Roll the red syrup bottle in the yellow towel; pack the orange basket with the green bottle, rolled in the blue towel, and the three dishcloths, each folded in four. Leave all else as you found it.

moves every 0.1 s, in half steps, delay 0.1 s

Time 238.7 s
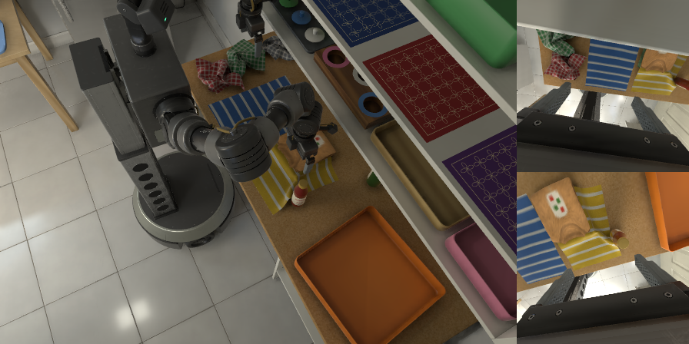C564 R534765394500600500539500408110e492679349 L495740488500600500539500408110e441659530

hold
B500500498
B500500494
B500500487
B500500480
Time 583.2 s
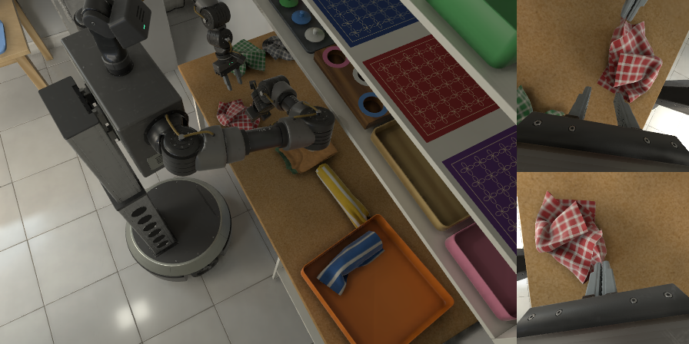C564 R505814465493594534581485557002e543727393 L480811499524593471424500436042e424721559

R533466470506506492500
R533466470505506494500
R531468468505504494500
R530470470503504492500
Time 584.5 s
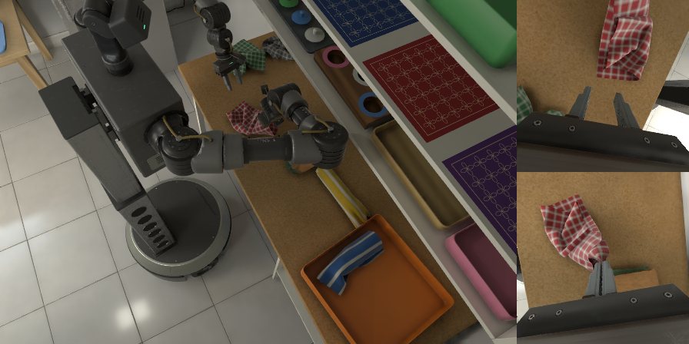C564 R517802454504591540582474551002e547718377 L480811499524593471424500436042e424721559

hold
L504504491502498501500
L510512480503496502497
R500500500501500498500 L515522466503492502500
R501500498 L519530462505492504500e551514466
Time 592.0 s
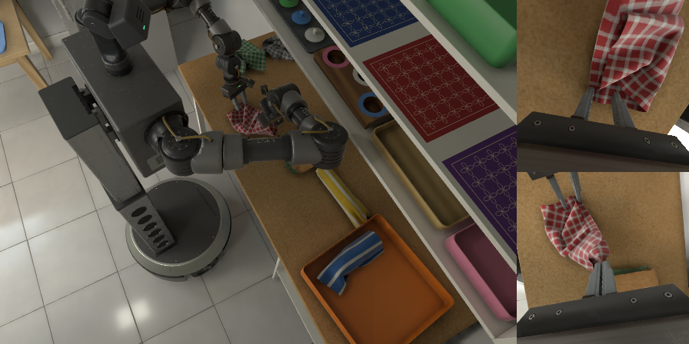C564 R517801453504591541582474551002e547718377 L487829488522595479431501428032e439733546

hold
L500506500
L500506500500500500494
L500504500
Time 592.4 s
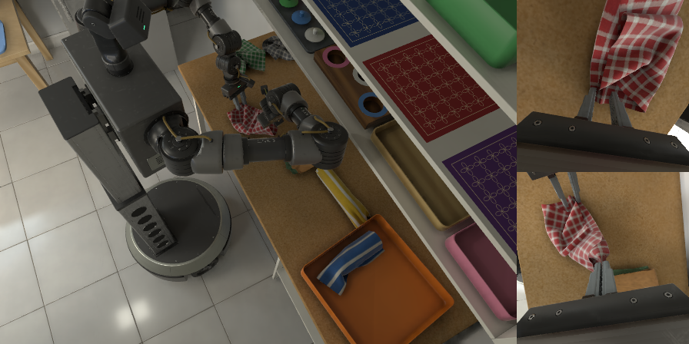C564 R517801453504591541582474551002e547718377 L487829488522595479431500428020e439733546

L500504500500500500497
L500504500500500500490
hold
L500506500500500500509
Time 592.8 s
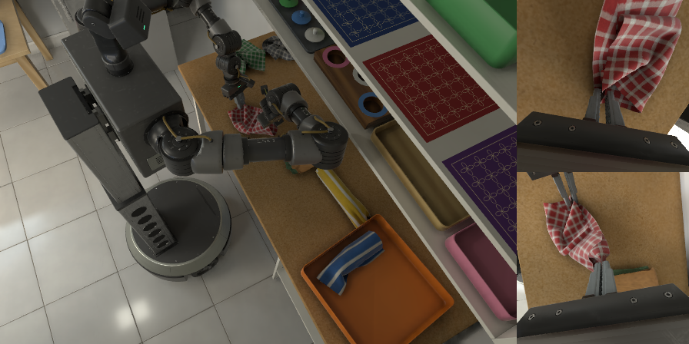C564 R517801453504591541582474551002e547718377 L487829488522595479431500428010e439733546

hold
L500504500
hold
hold
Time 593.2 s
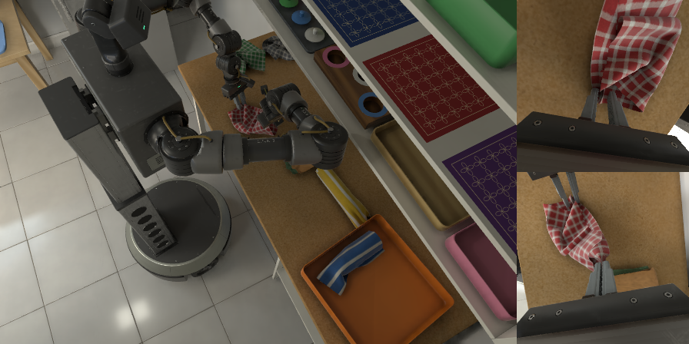C564 R517801453504591541582474551002e547718377 L487829488522595479431500428019e439733546

L500504500500500500495
hold
hold
L500506500500500500497
hold
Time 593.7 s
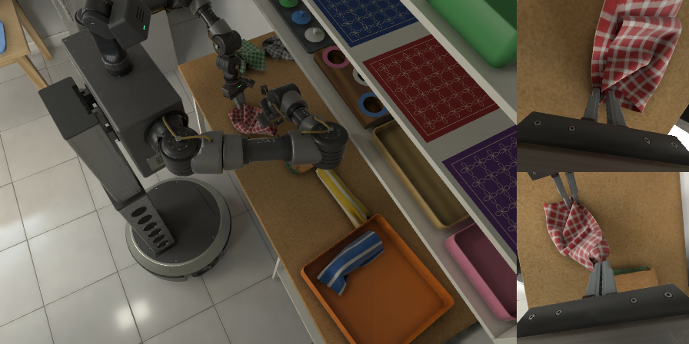C564 R517801453504591541582474551002e547718377 L487829488522595479431500428014e439734546

hold
L497504500500500500495
L497504500500500500495
L498506499
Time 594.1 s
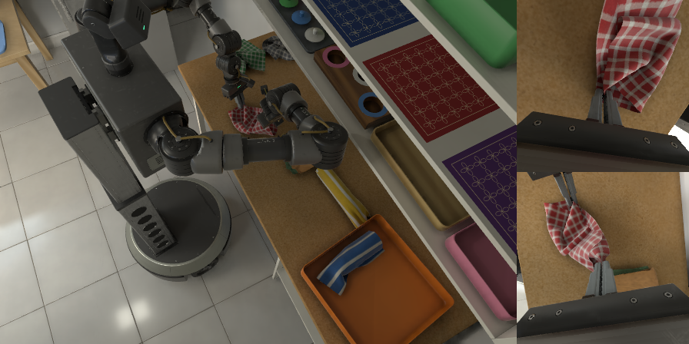C564 R517801453504591541582474551002e547718377 L487829488523595479431501428003e438734546

hold
hold
hold
hold
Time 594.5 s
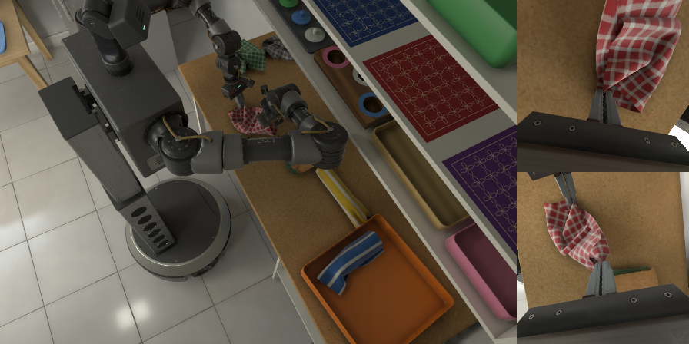C564 R517801453504591541582474551002e547718377 L487829488523595479431501428003e439734546

hold
L497504500
hold
hold
L498506499
hold
hold
L498504499
hold
hold
L498506499
hold
hold
hold
hold
L498504499
hold
hold
hold
L498506499
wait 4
L498504499
hold
hold
L498506499
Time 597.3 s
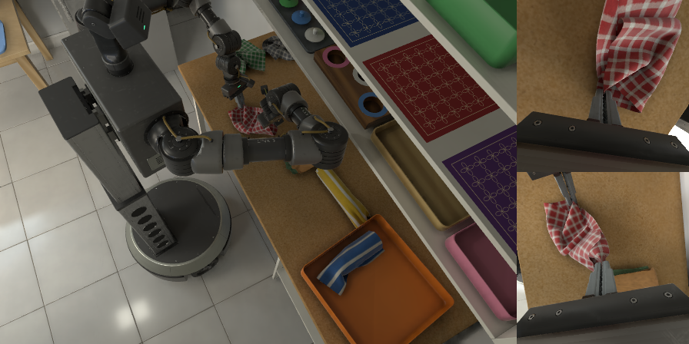C564 R517801453504591541582474551002e547718377 L487829488523595479431501428003e438734546

hold
hold
L498504499
hold
L500506500
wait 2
L498504499
hold
